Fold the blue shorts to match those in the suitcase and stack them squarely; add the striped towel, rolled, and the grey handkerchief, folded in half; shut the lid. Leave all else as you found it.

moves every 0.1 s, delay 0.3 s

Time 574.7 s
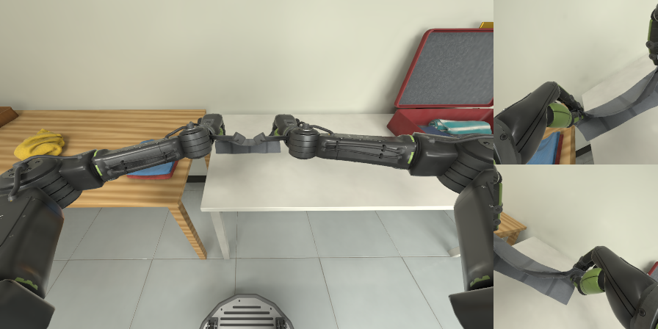C546 R529596377493587550500450587000t515546622i520557625m504555624r487551621l473553610e602555298 L479596378507587550500550413000t517460625i523448626m508451626r487453622l472451609e406569300 E500546

R500521498 L500521497
R500521497 L500521497
R500521497e499511500 L500520497
R500522497e497510501 L500520496
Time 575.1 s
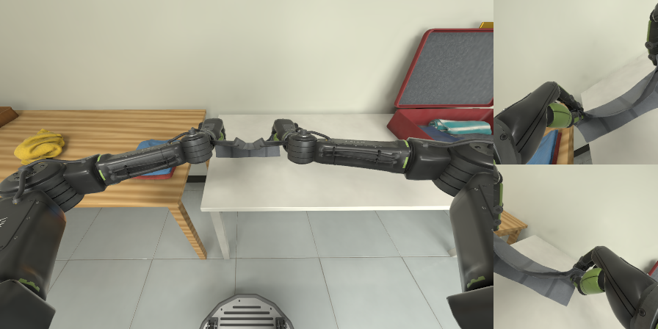C546 R529603377493587549500450587000t515546622i520557625m504555624r487551621l473553610e601559298 L479602377507587550500550413000t517460625i523448626m508451626r487453622l472451609e406572299 E500546

R500521497 L500520496
R500520496 L499520497e501508498
R500520496 L499521497e501508498
R500521497501500501500 L500520497e502510497
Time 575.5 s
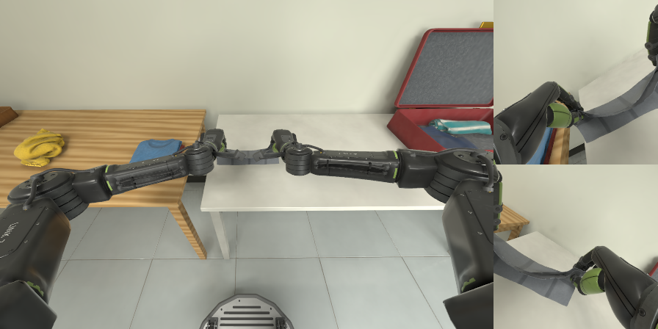C546 R529611376493587550500450587000t515546622i520557625m504555624r487551621l473553610e601562298 L479610376507587550500550413000t517460625i523448626m508451626r487453622l472451609e406576298 E500546

R499521497 L501520496501501500500e502511497
R499521496501500500500 L500520496
R500521496 L500521496501500500500
R501520496502501500500 L500519496
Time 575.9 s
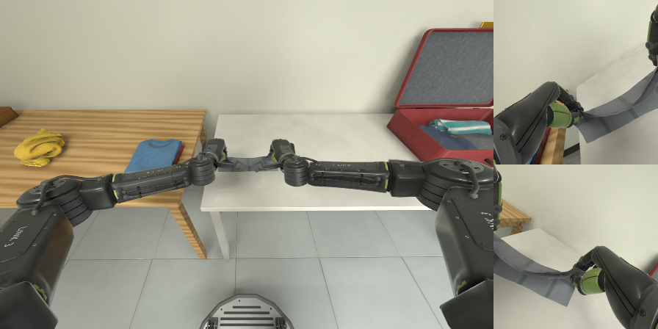C546 R528622375492586550500450586000t515546622i520557625m504555624r487551621l473553610e599570298 L479621375507586550500550414000t517460625i523448626m508451626r487453622l472451609e406581296 E500546

R501520496e495512499 L500520496502500500500
R500520495502500500500e495511499 L500520495
R499519493503500500500e496513498 L501520493503500500500
R500520490503500500500 L500520490503500500500
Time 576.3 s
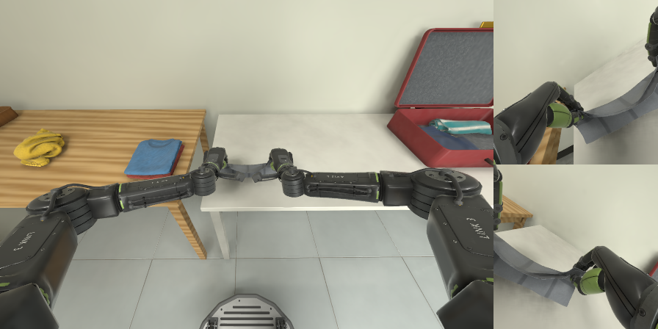C546 R529632374493585552501448586000t515546622i520557625m504555624r487551621l473553610e598576297 L478630374507585552500552414000t517460625i523448626m508451626r487453622l472451609e407587294 E500546

R500516487503500500500 L500517486504500500500
R501514484504500500500 L499514484504500500500
R501512483504500500500 L500513483504500500500e499510492
R500511482503500500500 L500513482503500500500e499509493
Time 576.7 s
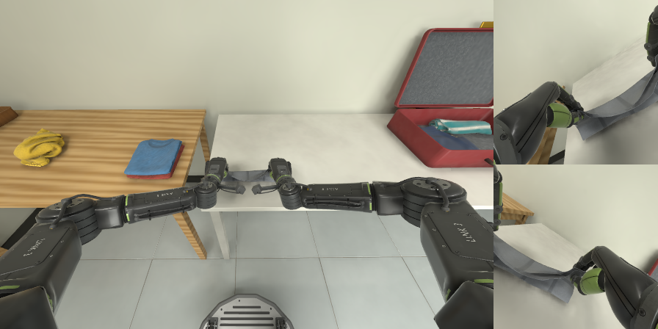C546 R528639371493583555500445584000t515546622i520557625m504555624r487551621l473553610e597580296 L479638371507584555499555416000t517460625i523448626m508451626r487453622l472451609e408591292 E500546

R500511481503500500500 L500513481503500500500e499510492
R500512480503500500500 L499513481e499510491
R500510481 L500511481502500499500e499509491
R500509481502500500500 L500510480502500499500e499509491
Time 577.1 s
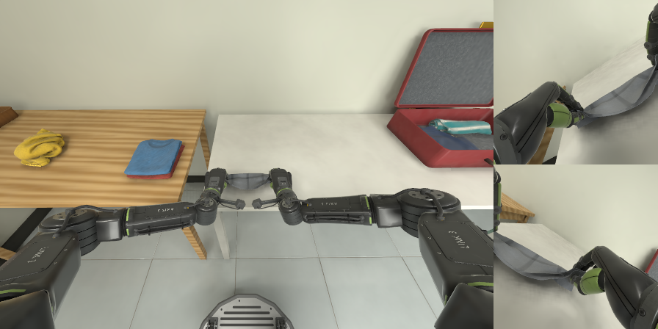C546 R529645363493580560500440580000t515546622i520557625m504555624r487551621l473553610e598587293 L479645363507580559499560420000t517460625i523448626m508451626r487453622l472451609e407597287 E500546

R500510480 L500510480e499508492
R500509481 L500509482
R500505489 L500505488
R500501496
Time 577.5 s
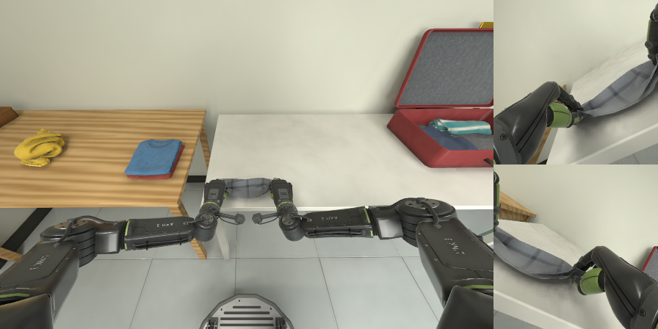C546 R528650355493578562500438579000t515546622i520557625m504555624r487551621l473553610e598591290 L479650355508579561500561421000t517460625i523448626m508451626r487453622l472451609e406601283 E500546

hold
hold
R501498499501500500500t504524487i500481492m500493497l500501500 L500498499502500501500t502464482i496522490m497510495r500499500l500499500
R501497498503500500500t502510495i500490496m500498499r500505500l499505500 L500498499504499501500t500478491i497512495m497505497r500496500l500496500
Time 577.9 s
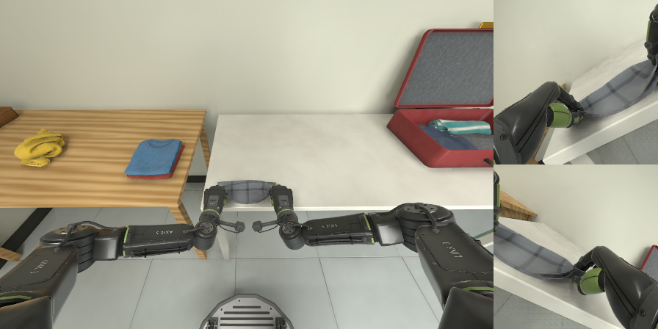C546 R528652352493578562500438579000t515546622i520557625m504555624r487551621l473553610e598593289 L479652352508579561500561421000t517460625i523448626m508451626r487453622l472451609e406602282 E500546

R501498497503500500500t500493501i500500499m500504500r500508500l500505500 L500498498504499500500t499500498i499497499m498492499r500490500l500489500
R500498498503500500500t499486503i499504500m500507501r500508500l499508500 L500498498503500500500t499502499i500496500m500493500r500493500l500494500
R500498498503501500500t500483503i500506500m500509501r500508500l500506500 L500498498503500500500t499512499i500486500m500486500r500489500l500490500
Ri500507501m500507501r500507500l500508500 L500498499503500500500t500509500i500493499m500493501r500495500l500495500
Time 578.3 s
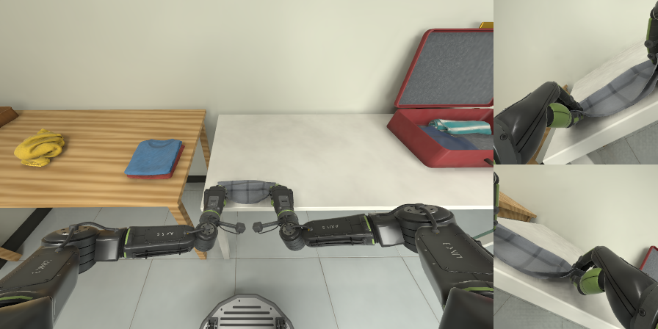C546 R529651352493577564500436577000t516546622i521557625m504554624r487554621l472555610e599593288 L478651352507577564500564423000t516459625i521447626m504451625r487450622l472448609e407603282 E500546

R500499498502500500500t500495500l500506500 L501498498502500500500t500509500i500493499m500492500r500492500l500493500
R501498497t500496500i500504500m500504500r500505500l500507500 Lt500505500m500495500r500494500l500494500
R501498494 L500498495t500505500i500496500m500495500r500494500l500493500
R501497492t500496500i500505500m500504500r500505500l500505500e501498501 L500497492t500505500i500495500m500495500r500494500l500493500
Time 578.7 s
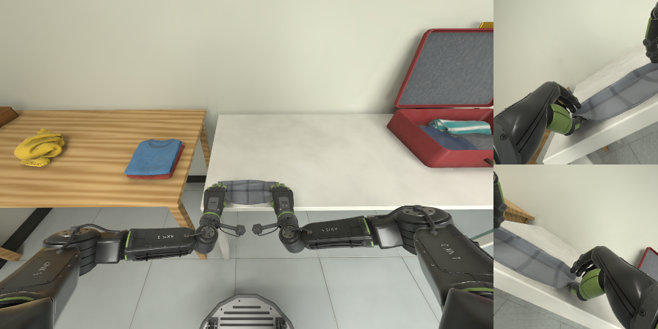C546 R529651352493574567501433574020t515529624i521564626m504565625r487564621l472566610e598594288 L479651352507574567500567426017t515469624i521437625m504438625r487438622l472437609e407604281 E500546

R500497490499500500500t500497500 L500497490499500500500
R500497489t500495500i500505500m500505500r500505500l500505500 L500498489t500505500i500495500m500495500r500495500l500495500
R500497488499500500500 L499498488499500500500
R500497488499500500500t500495500i500504500m500505500r500504500l500504500 L500497487499500500500t500505500i500495500m500495500r500495500l501496500e497498498
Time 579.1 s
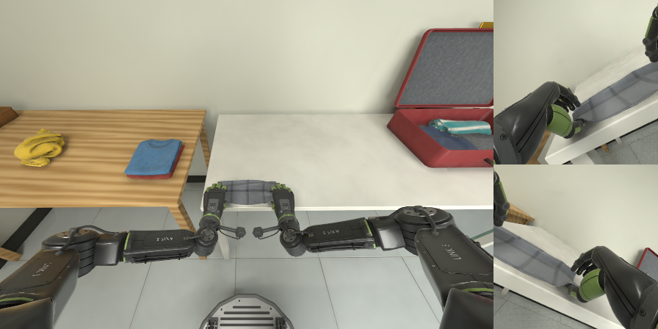C546 R529650349493574567500433574029t515525624i521569626m504569625r487570621l472572610e599594288 L479650349507574567500567426029t515475624i521431625m504431625r487430622l472428609e406604280 E500546

R499496489498500500500i500503500r500503500 L500496488498500500500
R500495490498500499500t500496500i500504500m500504500r500504500l500504500 L500495490498500500500t500505500i500496500m500496500r500496500l500496500
R500491491498500500500m500502500 L500491491498500500500
R500486492497500500500t500497500i500503500m500503500r500503500l500503500 L500486491497500500500t500504500i500497500m500497500r500497500l500497500
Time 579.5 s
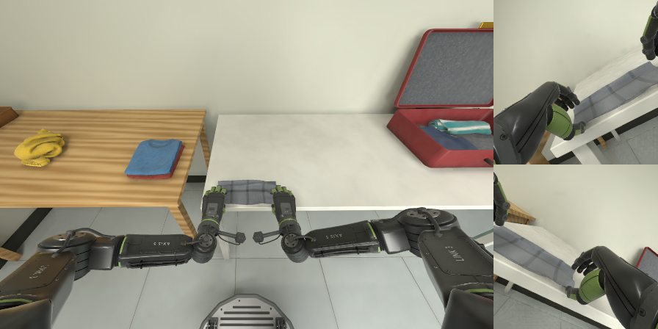C546 R529649344493576565500435576040t515520624i521574626m504575625r487575621l472577610e600594286 L479649344507576565500565424039t515480624i521426625m504426625r487425622l473423609e405604279 E500546

R500483493496500500500 L500483493496500500500
R499483495497500500500e505490503 L500483496497500500500
R500489498t500499500e502493504 L500489498
hold
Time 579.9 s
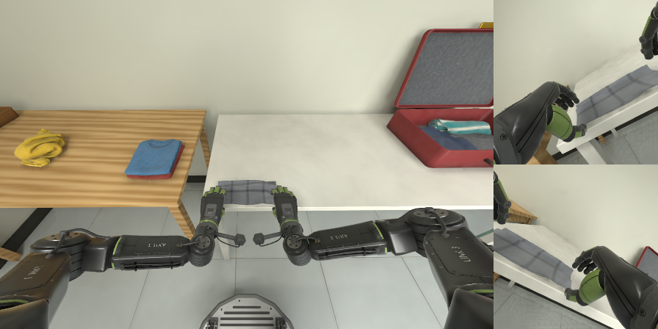C546 R529645340493579561500439579046t515516624i521578626m504578625r487578621l472580610e603592286 L479645340507578562500562421047t515484624i521422625m504422625r487422622l473420610e402602279 E500546

R500499499 L500499499
hold
R500500499t500498500i500502500m500502500r500502500l501502500 L500500499t500502500i500498500m500498500r500498500l500498500
R499504501498500500500 L499504501498500500500
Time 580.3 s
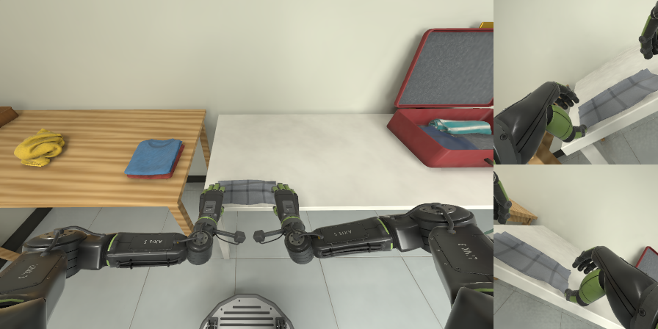C546 R529642340493579560500439580047t515516624i521578626m504578625r487579621l472580610e604590287 L479642340507579561500561421048t515485624i521422625m504422625r487421622l473420610e402601279 E500546

R498509502497500500500t500496500i500504500m500503500r500504500l500504500 L499509502496500500500t501503500i500497500m500497500r500497500l500496500e502498503
R498511503496500500500 L499511503496500500500e502498503
R499512503496500500500t500496500i500504500m500503500r500504500l500503499 L500512503496500500500t500504500i500496500m500496500r500496500l500497500e502500502
R499512503496500500500m500503500 L499512503496500500500m500497500e502501501
R499512503496500500500t500496500i500503500m500504500r500503500l501502500 L499511503496500500500t500504500i499496500m500496500r500496500l500497500e502500501
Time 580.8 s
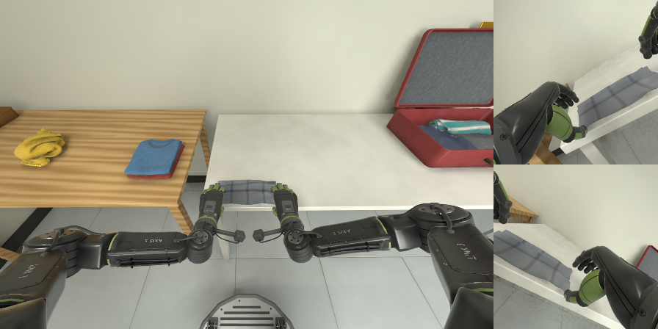C546 R529644340493581559500441581052t515513624i521580626m504581625r487581621l473583610e603590287 L478644341506581558500559419052t515487624i521420625m504419625r487419622l472417610e402601280 E500546

R499511504496500500500l501501501 L499511504497500500500e502500502
R499511504497500500500t500499500m500501500l500501500 L500511504497500499500t500501500i500499500m500499500r500499500
R500512504 L500511504
R500511504t501502500r500499500 L500511504500500500500t500499500i500501500m500501500r500501500l500499499
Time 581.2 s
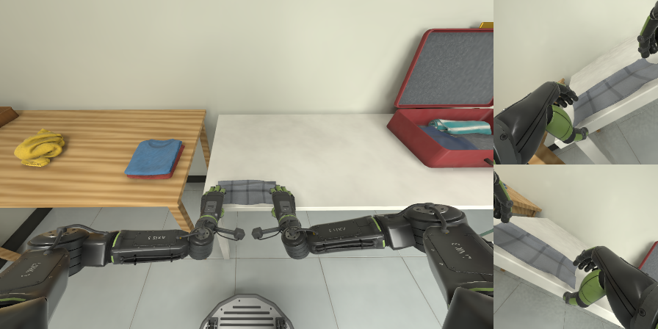C546 R528651342493585553500447585061t515509624i521585626m504585625r487585621l473587609e601591288 L478651342506585553500553415061t515491624i521415625m504415625r487414622l472412609e403601280 E500546

R500511503501499500500t500501500i500499500m500499500 L500511503
R500511502l499502499 L500511502
R500507500l499504499 L500507500l500499500
Rl499503499
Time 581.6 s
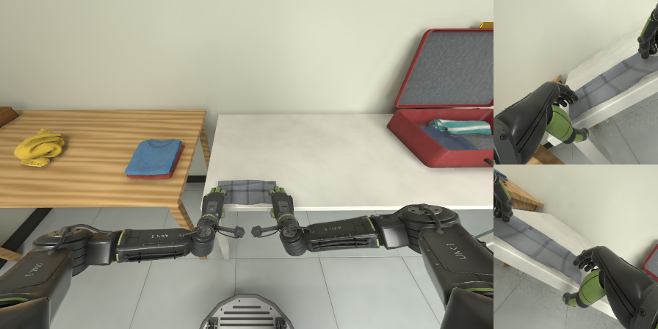C546 R528656344493586551500449586062t515509624i521585626m504586625r487586621l474584610e599593288 L478656344507586551500551414062t515492624i521415625m504415625r487414622l473412610e405603280 E500546

Ll499498499
Rl499503499 Ll499498499
Rl499504499
Ll500498499
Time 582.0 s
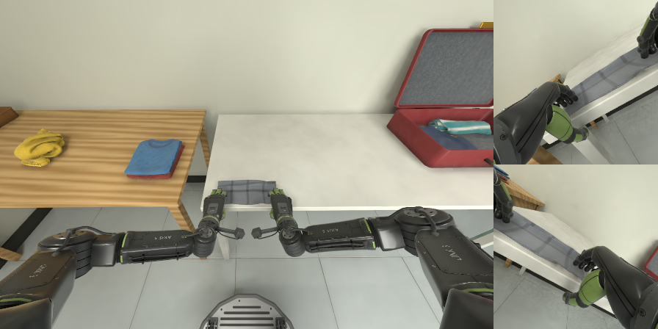C546 R528659345493585552500448586061t515509624i521585626m504585625r487585621l473585610e599595287 L478659345507585551500552414061t515491624i521415625m504415625r487415622l473413610e405604280 E500546

Rr500496500l500500499 Lt500499500r500504500l500500499
R500501499502501500500t501508500i500496500m500498500r500495500l500496499 L500500499503500500500t500492500i500504500m500502500r500506500l499504499
R501502498505501500500t500505500m500495500l500501499 L500501499505500500500t500495500i500505500m500505500r500504500l499498499
R501502496507500500500i500496500l499502498e497505498 L500502497507500500500m500505500r500502500l499498498
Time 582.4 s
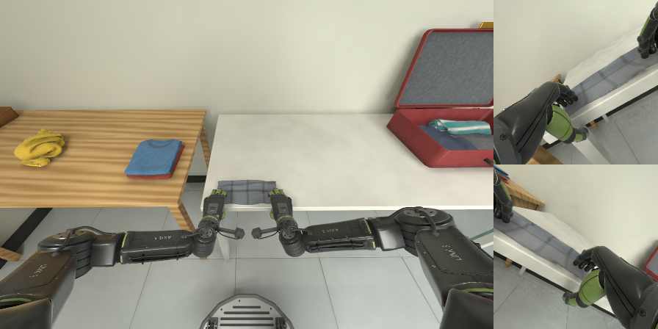C546 R528659345493585552500448586061t515509624i521585626m504585625r487585621l473586610e599595287 L478659345507586551500552414061t515491624i521415625m504415625r487415622l473415610e405604280 E500546

R500502495507500500500t500503500i500495500m500495500r500497500l499498499 L500501495508500500500t500494500i500503500m500502500r500503500l500503499
R500501494507500500500m500495500l500496500 L500500494507500500500t500492500i500503500m500502500r500504500l500506500
R500501494507500500500t500504500i500495500m500495500r500496500l500495500 L500500494507500500500t500491500i500504500m500502500r500504500l500505500
R500501494507500500500m500495500l500496500 L500500495508500500500i500504500m500503500r500504500l500504500
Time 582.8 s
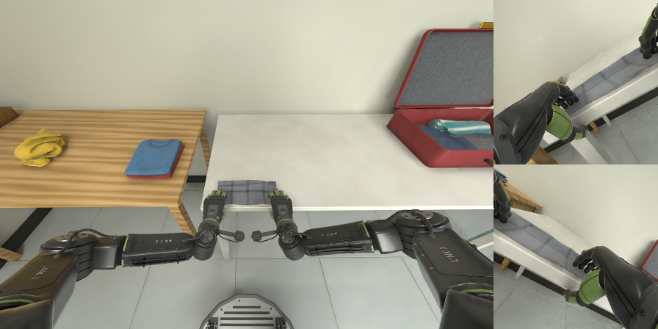C546 R528659344493581558500442581053t515514624i521581626m504583625r487580621l472585609e597597287 L478659345507581558500558419052t515486624i521420625m504418625r487420622l472416609e406606278 E500546

R500501494508500501500t500504500i500495500m500495500r500496500l500495500 L501500495509500500500t500495499i500504500m500503500r500504500l500504500
R500501495509500500500m500495500l500497500 L500500496509500500500t500495499i500504500m500504500r500504500l500504500e505505499
R500501495508501500500t500503499i500497499m500498499r500495500l500495500 L500500496508500500500t500495499i500504500m500504500r500504500l500503500
R500501495508500500500t501514497i499491498m500495499r500495500l500495500 L500500496508500500500t500496500l500503500
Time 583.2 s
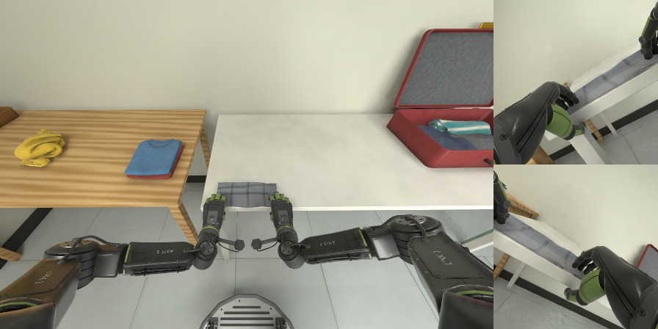C546 R528659343493574567500433574044t515518624i521576626m504579626r487576621l472578609e596601284 L478659343507574567500567426041t515479624i521424625m504421625r487425622l472423609e407609276 E500546

R500501496509500500500t500503500i500496500m500495500r500497500l500497500 L500500496509500500500t500495500i500503500m500503500r500503500
R500501496509500500500r500499500 L500501496509500500500t500495499i500503499r500503500l500503500
R500501496508500500500t499497501i500499500m500499500r500498500l500498500e493506499 L500500497508500500500t500495499i500503499m500503499r500503500l500503500
Rt500506499i500495499m500497499r500497500l500497500 L500500498i500503499r500503500l500503500
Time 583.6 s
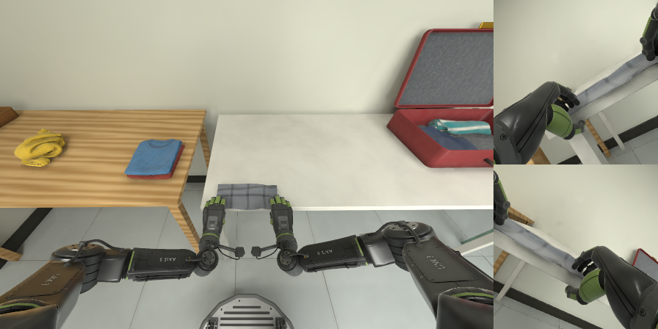C546 R528659341493565576500424565030t516527623i521571625m504574625r487570622l472572609e594604283 L478659341507565576500576435033t515475624i521428625m504425625r487429622l472427609e409611275 E500546

R500500499t500509498r500497500 Lt500497500i500502500m500502500
Rt500501500i500499500m500499500r500497500l500498500
R500500499500500500500t500494501m500498500r500502500l500503500 Lt500497499i500502500r500503499
Rt500492501m500497500r501503500 Lt500505501i500499501r500498499l500496500
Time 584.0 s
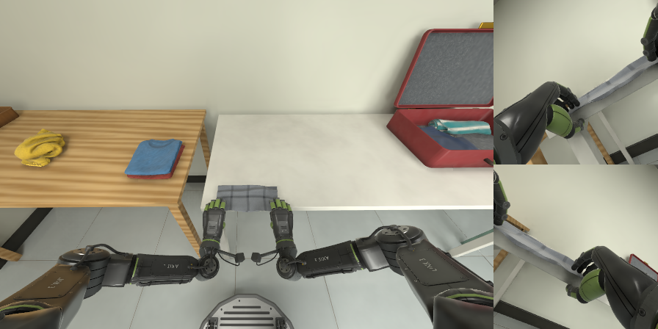C546 R528659341493558581500418558028t515528623i521570625m504572625r487569622l472570609e592606283 L478659341507558581500582442027t515472623i521431624m504429624r487431622l472431609e411613274 E500546

Rt500495501 Lt500506501m500501500
Rt500499500m500497500r500501500 Lt500507501
Rt500501500m500497500r500499500l500499500 Lt500501500i500502500r501500500l500501500
R500499498499500500500t500505500i500498500m500498500r500494500l500495500 L500498499t500495499i500503499r500506500l500505500
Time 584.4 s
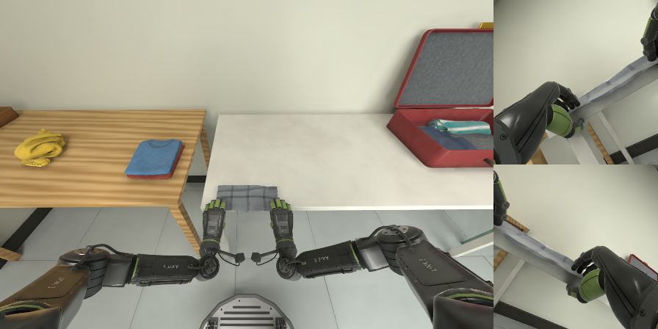C546 R528659341493557582500418558031t515525624i521570625m504572625r487570622l472571609e592606283 L478659341507558581500582442027t515472624i521431625m504429625r487431622l472430609e411613274 E500546

R500498498497500500500t501516496i499492498m500495498 L500496498498500500500t501482496i500509498m500504499
R500497498497500500500t500504500i500495500m500493499 L500495498497500500500t500496500i500505500m500505500
R500497497497500500500t500501501i500496500r500496499l501498500 L500496498497500499500t500504501i500503500r500503500l500502500
R500497499494500500500t499492502i500497500l501498500 L500496499495500500500i500503501m500504501l500502500
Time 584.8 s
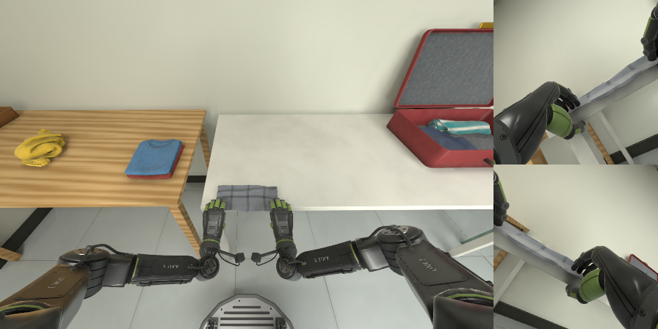C546 R528659340493558581500418558031t515525624i521570625m504572626r488569622l472570609e592606283 L478659341507558581500582442031t515476624i521431626m504429625r488431621l472430609e411613274 E500546

R500495500490500500500t500499500i500499499m500499499r500496500l500496500 L500495500491500500500t500499500i500502500m500499500r500504500l500504500
R500494501486500500500t501510497i500494498m500496498 L500494501486500500500t501486497i500506498m500502499l501504500
R500493502483500500500t500504500i500496500m500495500r500497500e512482507 L500493501483500500500t500496501i500504500m500505500
R500493502483499500500t500501501i500499501m500496501r499500500l500499500e511481508 L500494501483500500500t499499501m500504500
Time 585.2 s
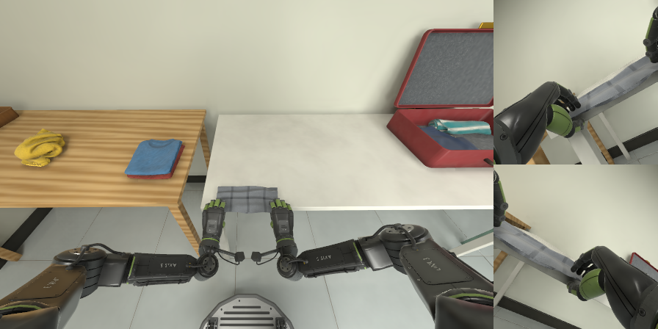C546 R528658340493564576501423564023t515528624i521565625m504567626r488564621l473566609e595603283 L478658340507564577500577436023t515474624i521436626m504435626r487436621l472434609e408611274 E500546

R500494501483499500500t499499502i500499501m500496501r500501500l500498500e509482507 L500494502483500500500t499500501i500502500m500504500r500502500l500502500e493485511
R500496501483500500500t500502501i500496501m500495500e507483507 L500495502483500500500t500492498i500505498r500505500l500505500e495485512
R500496502482500500500t501508498i500496499m500496499r500499500l500497500e506483508 L500495502483500500500t502479493i500511496m500506498r500505500l500505500e496486511
R500496502482500500500t502522492i499488496m500491497r500497499l500495500e505483508 L500496502483500500500t504471486i499516494m500509496r500504500e497486511
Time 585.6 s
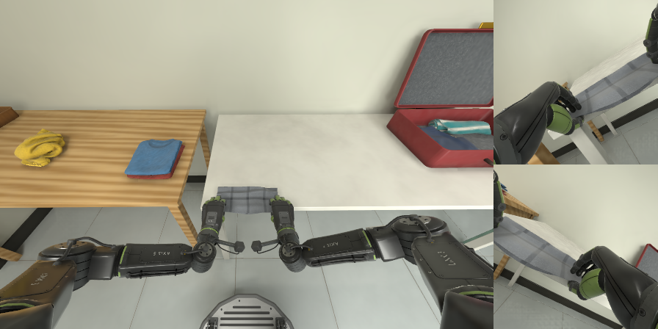C546 R528656340493579561500439579015t515533624i521562625m504564625r488561622l472563609e599598285 L478656340507579561500561421013t515467624i521440626m504438625r487439621l473437609e405607276 E500546

R500497503482500500500t504531485i499484493m501487495r500496499e503482509 L500495503482500500500t503478490i499511496m500507497l500502500
R500497504483500500500r500496499 L500496504483500500500r500502500l500502500
R500496503483500500500t503522488 L500496504484501500500i500513495m501504499
R500496502492500500500t503522488i499485494r500498499 L500495502492500500500t503481491m501505499r500502500l500502500
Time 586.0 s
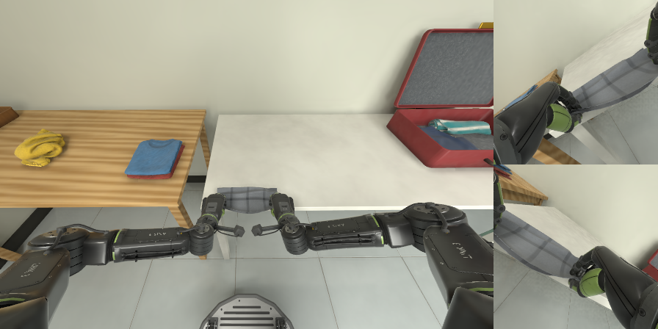C546 R528655341493593536500464593000t516543622i521556624m504559625r488560621l472558609e602588290 L478655341507593536501536407000t515457622i521445624m504443623r487445621l473443609e403599283 E500546

R500496501505500500500t503523488i499484494r500498500l500499500 L499496500505500500500t503480490i499514494
R500497499510500500500t504524487i499483493m500494498 L500498498509500500500t503479490i498515494m500506498
Rt504525486i499482492m500493497l501498500 L500498498505500500500t503478489i498516494r500501500l500501500
R500499499t504526486r500498499 Lt504477488i498517493m500506497
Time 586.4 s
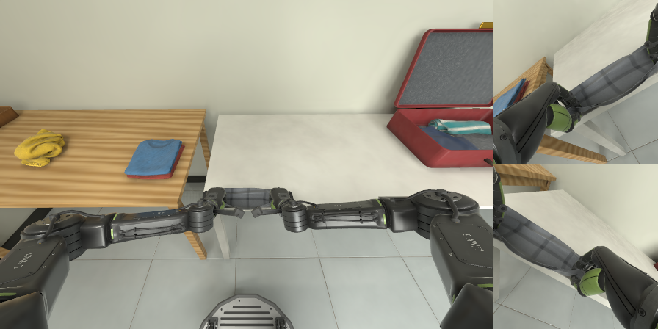C546 R528654341493598520500480598000t515545621i521557625m505555623r488557620l472557609e602585290 L478653341507597521500521402000t515456621i522444625m505444624r487447621l473445610e402596284 E500546

Lt504475487i498518492m500507497r500501500l500501500
Rm500493497 Lt504474487i499519492
Ri502481492 Lt505473486
Lt506473485i501521491m501508497r500501500l500501500
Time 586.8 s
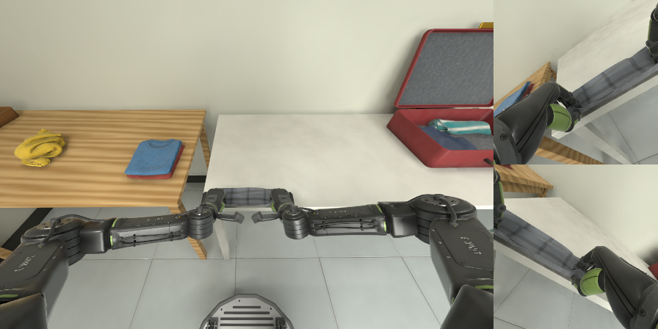C546 R528654341493596527500473596000t514545621i518557625m504555624r488554620l473555609e602586290 L478653342507596528500528404000t514456621i520444625m504445624r487448621l472446610e402597284 E500546

Lr500502500l500502500
Rl500499500 Lt507472485
Rm501492497
Ri497481492
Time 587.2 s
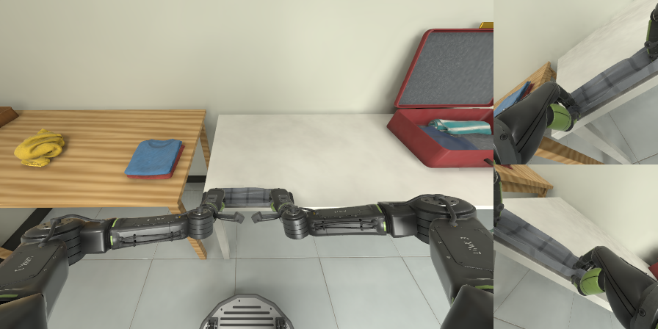C546 R528654341493596527500473596000t515547621i522557625m504555624r488554620l473554609e602586290 L478653342507596528500528404000t513455622i517444625m504445624r487449621l472447610e402597284 E500546

R500496500 L500496499i502522491m501509496
R500489501m500492496e502492503 L500490500
R501481503t505525486e503488504 L500482503i501522490
R500473505501500501500e505486503 L500474506501500500500t505471484r500501500l500501500
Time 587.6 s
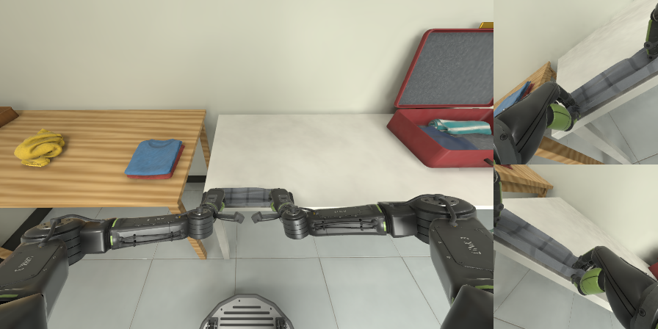C546 R528653341493596527500473596000t514547621i521557625m505555624r488554620l473553609e602586290 L478653341507596528500528404000t513455622i518444626m504445625r487450621l472449610e402597284 E500546

R500468509502499501500e505484503 L500469509502500500500m500509496
R500469513504500500500e504485504 L500469513504500500500i499522490
R500471515505500500500e502487504 L500470516505500500500
R500472517505500500500i500480491e501488504 L499471518505500500500
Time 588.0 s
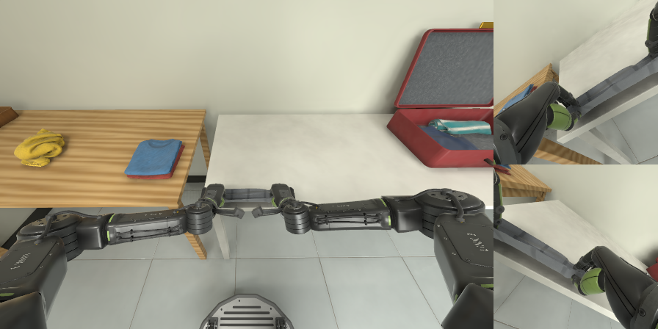C546 R528644343493596528500472596000t513547621i519557625m504555624r488554620l473553609e604580291 L478644343507596529500529404000t515455622i521444626m504446625r487451621l472449610e401593286 E500546

R500471518505500500500e500488504 L499471518505500500500
R500471517505500500500m501491496e500487504 L500471517504500500500
R501470516504500500500 L500470516504500500500
R501470516503500500500 L499470515504500501500
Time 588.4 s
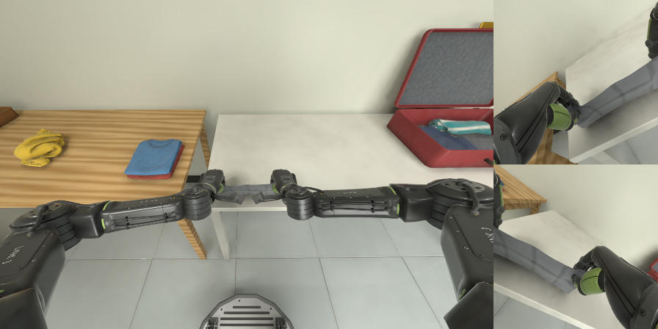C546 R528633350492594534500466594000t513547621i519557625m504555624r488554620l473553609e605576293 L478633350507594534500534406000t514455622i520444626m503446625r487451621l472450610e401589288 E500546

R501470516503500500500 L499470515503500500500e501486508
R500470515503500500500 L500470515503500500500e501484509
R500470514503500500500 L500469515503500500500e502484509
R500469514503500500500 L499469515503500500500
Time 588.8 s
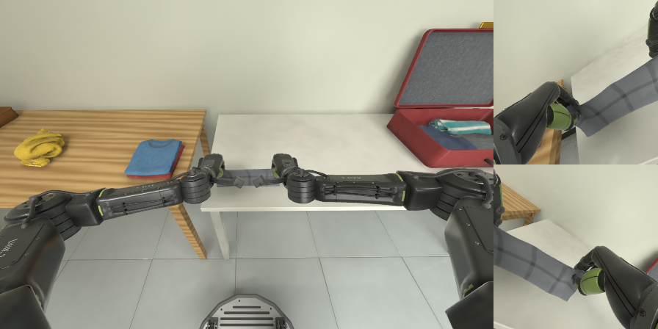C546 R528619359492591540500460592000t512547621i517557625m504556625r488554620l473553609e605569295 L478619358507591540500540408000t514454622i520444626m503446625r487451621l472450610e402583292 E500546

R501469514503500500500e499484503 L499469514503500500500
R501469514503500500500e498484503 L500470513503500500500
R500472513503500500500e498485503 L500471512503500500500
R500478509e496491503 L499478510
